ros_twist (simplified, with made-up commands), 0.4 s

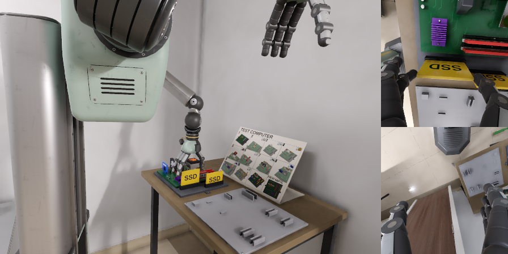R 386 -142 574, 0 0 -100, 0 100 0, 126, tips 0 -75 145, 23 74 147, 0 74 147, -23 74 147. L 316 431 97, 0 1 -100, 94 34 0, 98, tips 0 61 145, 23 -78 145, 0 -55 147, -23 -79 145. Base. Camera 91 -561 482, 21 96 -18, 98 -20 5

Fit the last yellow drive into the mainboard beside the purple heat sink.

right_twist: {linear: {x: -0.001, y: -0.001, z: 0.000}, angular: {x: 0.00, y: 0.00, z: 0.00}}
right_gripper: {position: 0.126}
right_thumb: {thumb_x: 0.000, thumb_y: 0.000, thumb_z: 0.000}
right_index: {index_x: 0.000, index_y: 0.000, index_z: 0.000}
right_middle: {middle_x: 0.000, middle_y: 0.000, middle_z: 0.000}
right_ring: {ring_x: 0.000, ring_y: 0.000, ring_z: 0.000}
left_twist: {linear: {x: -0.020, y: -0.067, z: 0.132}, angular: {x: 0.00, y: 0.00, z: 0.00}}
left_gripper: {position: 0.108}
left_thumb: {thumb_x: 0.000, thumb_y: 0.014, thumb_z: 0.000}
left_index: {index_x: 0.000, index_y: -0.034, index_z: -0.020}
left_middle: {middle_x: 0.000, middle_y: -0.020, middle_z: 0.000}
left_ring: {ring_x: 0.000, ring_y: -0.032, ring_z: -0.020}
cmd_vel: {linear: {x: 0.000, y: 0.000}, angular: {z: 0.000}}
